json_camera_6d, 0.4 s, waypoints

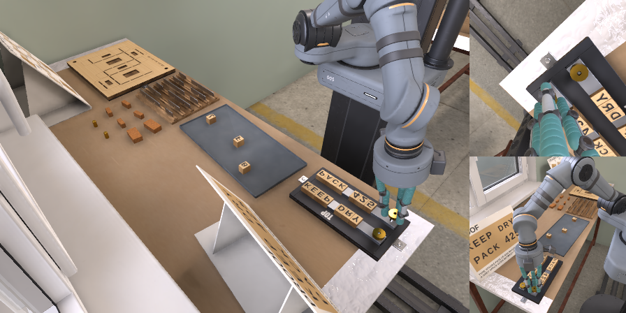R 357 124 755, 24 71 66, -72 59 -37, 24. Base. Camera 1474, -3 -73 -69
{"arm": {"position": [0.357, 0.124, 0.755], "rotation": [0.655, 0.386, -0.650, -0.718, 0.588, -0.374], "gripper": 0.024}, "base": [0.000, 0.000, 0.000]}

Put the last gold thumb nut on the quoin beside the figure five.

{"arm": {"position": [0.356, 0.128, 0.759], "rotation": [0.661, 0.385, -0.644, -0.711, 0.597, -0.372], "gripper": 0.015}, "base": [0.000, 0.000, 0.000]}
